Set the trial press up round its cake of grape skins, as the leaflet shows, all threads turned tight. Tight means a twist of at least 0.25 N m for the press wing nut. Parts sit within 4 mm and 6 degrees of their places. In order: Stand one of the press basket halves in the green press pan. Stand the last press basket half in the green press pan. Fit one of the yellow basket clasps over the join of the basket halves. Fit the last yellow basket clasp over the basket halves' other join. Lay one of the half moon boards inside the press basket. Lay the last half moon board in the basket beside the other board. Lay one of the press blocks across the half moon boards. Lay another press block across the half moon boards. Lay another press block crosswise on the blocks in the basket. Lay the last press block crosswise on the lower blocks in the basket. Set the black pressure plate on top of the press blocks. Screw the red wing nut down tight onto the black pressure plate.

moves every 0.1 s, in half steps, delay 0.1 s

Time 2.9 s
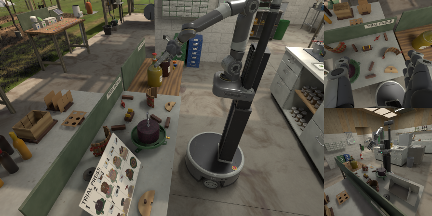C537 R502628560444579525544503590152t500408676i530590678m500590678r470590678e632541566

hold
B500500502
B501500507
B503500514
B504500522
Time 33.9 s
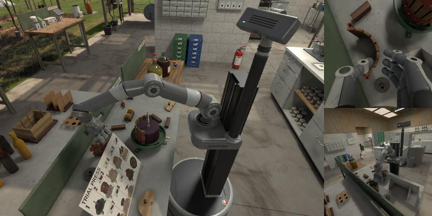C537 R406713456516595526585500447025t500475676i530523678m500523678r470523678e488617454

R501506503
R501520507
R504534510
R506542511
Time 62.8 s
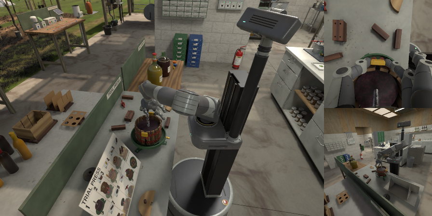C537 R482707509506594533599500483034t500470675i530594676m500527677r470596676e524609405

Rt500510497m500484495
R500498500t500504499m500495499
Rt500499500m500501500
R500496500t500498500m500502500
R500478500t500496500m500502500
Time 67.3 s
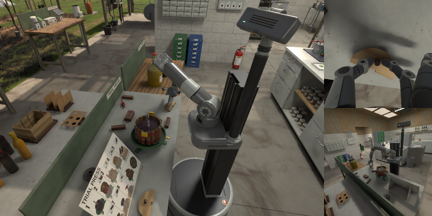C537 R521745593479598502505499600025t500474675i530622659m500523677r470624658e503616521

Rt500503501m500496501
Rt500510500i500503497m500489500
Rt500506498i500502498m500490497r500503497
R500502500t500516494i500499501m500477490r500500499
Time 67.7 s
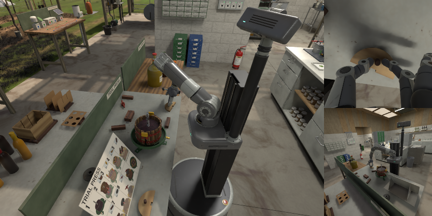C537 R521745593479598502505499600017t500478676i530622660m500519678r470620661e504616521

Rt500524490i500495504m500467483r500497503
Rt500525489i500493506m500467482r500494504
R500496500i500492506r500494504
R499478497i500492506m500467482r500493505
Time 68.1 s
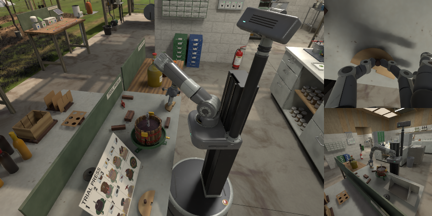C537 R521745593479598502505499600009t500483674i530615665m500514676r470614666e503616521

R496454494t500522490i500493505r500492505
R485432479r500492505e499458454
R472420463e497448432
R463418448r500494503e502442421
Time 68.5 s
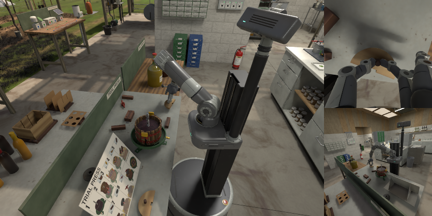C537 R519734590479598502505499600009t500483674i530608670m500514676r470605672e504610516

R460422443e506444416
R456428439
R453434436r500496502
R450436432
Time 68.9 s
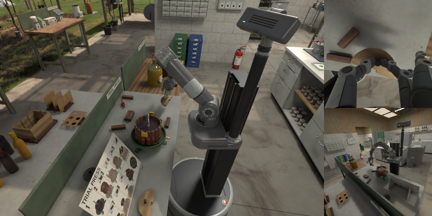C537 R509717577479598503505498600009t500483674i530608671m500514676r470600674e505597497

R449440430
R447444427r500497501e517472410
R446448426
R444452426498496499500
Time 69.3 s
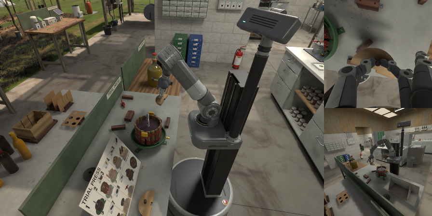C537 R498704561479598503505498600009t500483674i530608671m500514676r470596676e510588476

R443456423498494499500
R443460421498492499500
R441464420498490499500e525496428
R442470419498490499500e521500431
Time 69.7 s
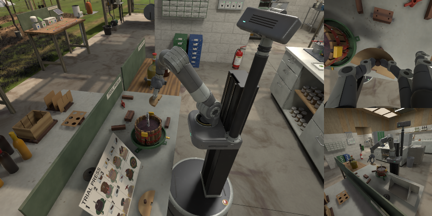C537 R486695544480598501500499600009t500483674i530608671m500514676r470595676e516584458

R443474417497490501500e522502434
R444480415499490502500e524504436
R446484414500488500500e524508441
R448490410498488499500
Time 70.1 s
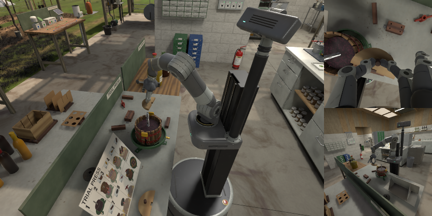C537 R473689525479598500493498600009t500483674i530608671m500514676r470595676e521585442

R450496409497490501500
R456504407499490502500
R465510404500490500500
R482522406498490499500
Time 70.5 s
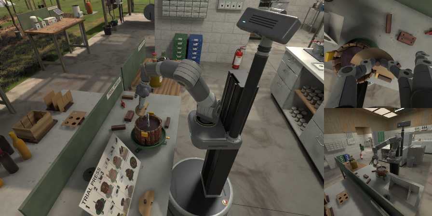C537 R463689504480598498485498599009t500483674i530608671m500514676r470595676e527588429

R499528416497490501500e530514452
R514526439497492501500e528510462
R522520461500494500500e523502479
R515512484
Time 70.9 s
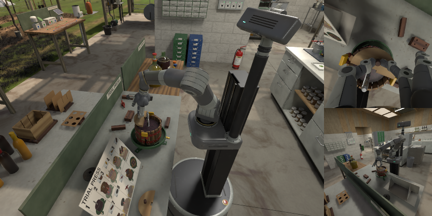C537 R464695488480598497479499598009t500483674i530608671m500514676r470595676e533591418

hold
R500500500498500499500
hold
hold
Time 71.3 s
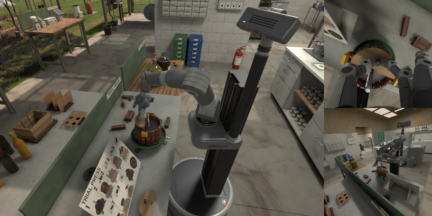C537 R465696487480598496478499597009t500483674i530608671m500514676r470595676e535591417

R506502502498504506500
R512508503494506509500
R517512500493508512500
R518518499494508515500
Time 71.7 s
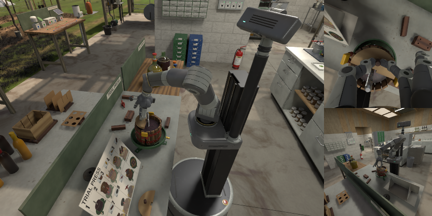C537 R467697487476597494481501598009t500483674i530608671m500514676r470595676e536590418

R513528499496506509500
R506536500
R502536501
R502528501
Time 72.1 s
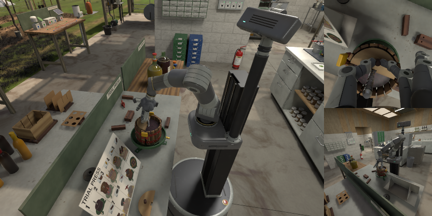C537 R469704487470595493484503599009t500483674i530608671m500514676r470595676e536589419

R502514501
hold
hold
hold
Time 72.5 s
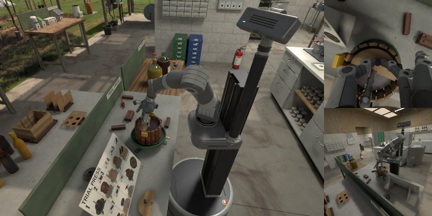C537 R469706487470595493484502599009t500482674i530608671m500514676r470595676e534589419

Rt500512495m500483493
Rt500500499m500499500
Rt500499500m500501500
R500496500t500498500m500502500
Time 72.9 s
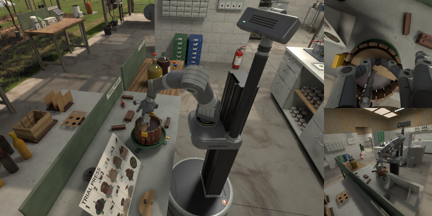C537 R469706487470595493484502599012t500481675i530608671m500516676r470595676e534590419

R500478500t500497500m500503500
R501460498499498502500t500494500i500505497m500506500r500509496
R498456488504492501500t500493501i500509493m500507501r500518490
R491458475510484502500i500507495m500506501r500522486
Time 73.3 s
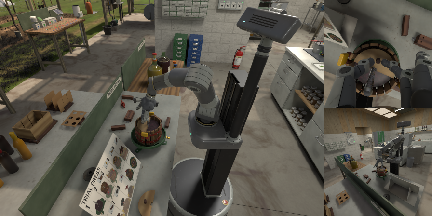C537 R469701486469595493483502599021t500477675i530610669m500521677r470600674e537588419

R483464446516470504500i500513490r500516489
R481472419520458508500m500502501r500512491
R480482404520452510500r500507494
R485492399518450509500t500499500i500505496r500505496
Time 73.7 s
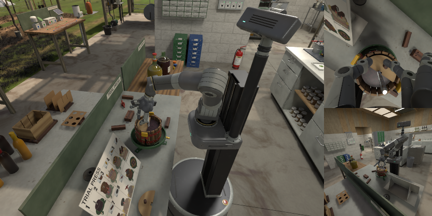C537 R466693473466594497459488590029t500473676i530621661m500525678r470621660e550589411

R489500399515450510500i500504496
R494506398511448511500i500502498e559500492
R500514399509448510500e549494502
R504520400507448509500
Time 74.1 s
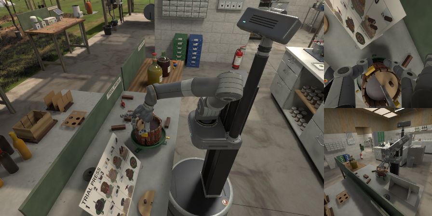C537 R463694450461592493429475566030t500472676i530624657m500526678r470625657e565590406

R507526402508450507500
R512530401508450507500
R515534403510448508500
R518538406510448506500
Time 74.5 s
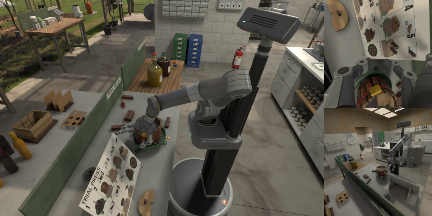C537 R466700427460590484411466532030t500472676i530624657m500526678r470625657e573588408

R521542409511450504500e503502499
R522546412513450505500e503512488
R524550413516450504500e503520477
R526550414521450502500e505528467
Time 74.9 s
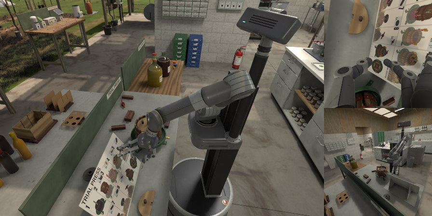C537 R471710407464591479408461492030t500472676i530624657m500526678r470625657e575589407

R526552414527450498500e508540458
R528554414530450495500e513552451
R525556415533452494500e515566446
R521554416535454493500e512572444
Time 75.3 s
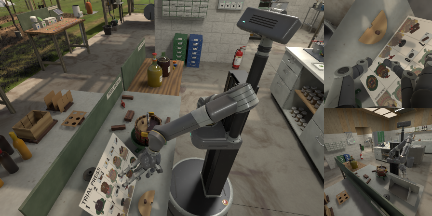C537 R477722388472595487419470450030t500472676i530624657m500526678r470625657e577598398

R516550418537456489500e505576446
R510544426538460487500e496576451
R503532443530470490500e489562463
R500518461520480493500e487542478
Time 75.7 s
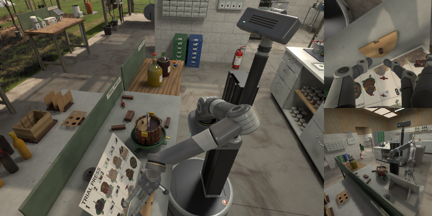C537 R480732372481598507439494421030t500472676i530624657m500526678r470625657e578615386

R499508482509490495500
hold
R500498500
hold
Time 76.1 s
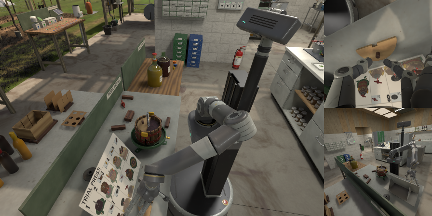C537 R480734368484598512444501417030t500472676i530624657m500526678r470625657e576621383

hold
hold
R497514503499500502500
R494528504
R494538504
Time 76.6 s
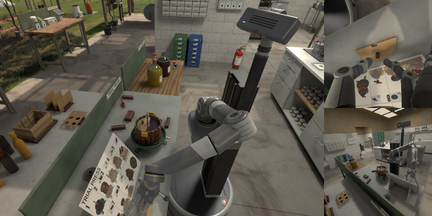C537 R480735368483598512444500417030t500472676i530624657m500526678r470625657e576622383

R493540506499498502500
R493534506
R496526505e492518493
R497514501498500499500e496512494
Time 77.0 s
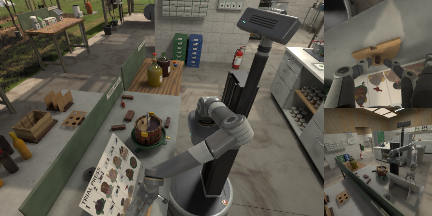C537 R479743369482598512444500417030t500472676i530624657m500526678r470625657e574625381

Re499504497
hold
hold
Rt500507501m500491500
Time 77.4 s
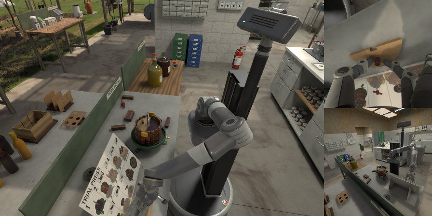C537 R478745369483598511444500417030t500472675i530624657m500526678r470625657e573627380

Rt500511500m500488500
Rt500502500m500498499
Rt500508498i500497502m500489496r500498501
Rt500516494i500493506m500477490r500495504
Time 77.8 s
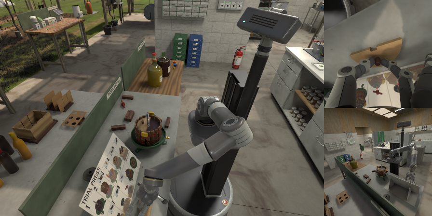C537 R478745369483598511444500417016t500478676i530624657m500518678r470624657e573627380

R499502502t500524490i500492506m500466483r500493506
Ri500492506r500492506
Rt500516493i500492506m500476489r500492506
R500488500500504500500t500510496i500492505m500484494r500492506
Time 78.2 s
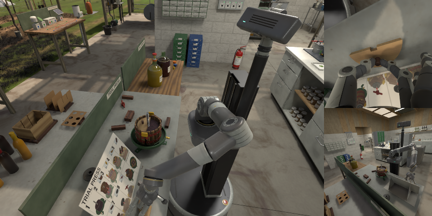C537 R478745369483598511444499417009t500482675i530615665m500514676r470615664e573627380

R500468500500510500500i500492505r500492505
R501442503500526500500t500508497i500492505m500487495r500492505
R503420510500544500500t500507497i500492505r500492505
R505410519500558500500t500509497i500492505m500484494r500492505e519486507
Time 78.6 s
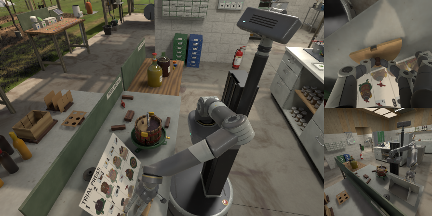C537 R479736370484598513433499426010t500481675i530605671m500515677r470606671e575625381

R508412529500564500500t500511496i500492504m500482492r500493504e517490507
R512416539501564498500t500513495m500479491r500496502e510484508
R514420551501564498500t500515493m500477489e507480509
R516428562503564499500t500517493i500498501m500475488r500499500
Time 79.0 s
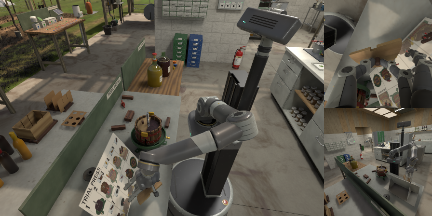C537 R481717377492598519406499465010t500481675i530596676m500514677r470599675e578621383

R520436568503564499500r500499500
R520444575501564498500r500498501
R519448581501564498500t500516493r500497501e499486508
R520454584501564498500e498490506
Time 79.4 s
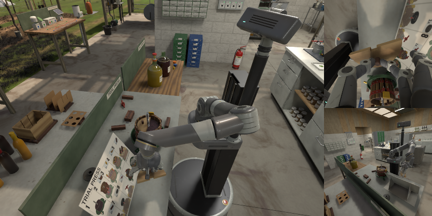C537 R485704393502598520401499513009t500482675i530595676m500514677r470597676e580616386

R522460584501564498500e494490504
R522466591503564499500
R521470593503564499500
R519472592501564498500
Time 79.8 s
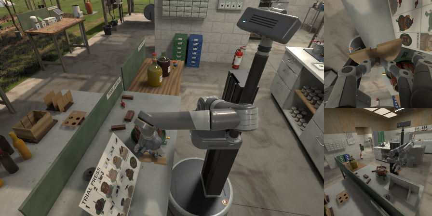C537 R490695412511598517418499558009t500481675i530595676m500514677r470594676e579614387

R518476594501564498500
R518480595501564498500e461500500
R518482595501564498500e453502498
R516484595501562498500e443500503
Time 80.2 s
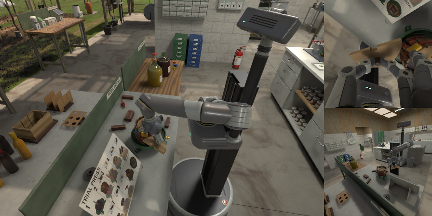C537 R494690432518598509455500590009t500481675i530595676m500514677r470595676e573612388

R512486598501562498500
R508488598501562498500
R506490597503562499500
R502496596503562499500
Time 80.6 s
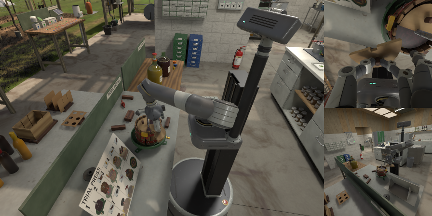C537 R496687453521598499502500600009t500481675i530595676m500514677r470595676e559611389

R496502595502562501500
R488514594500556500500
R478528588500544500500
R474536569502528501500e407532534
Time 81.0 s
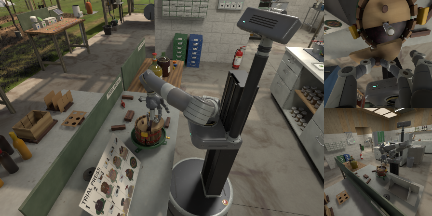C537 R494689474519598490545501589009t500481675i530595676m500514677r470595676e536612396

R480536544
R489526522
R495510507502498501500
R499502502502500501500
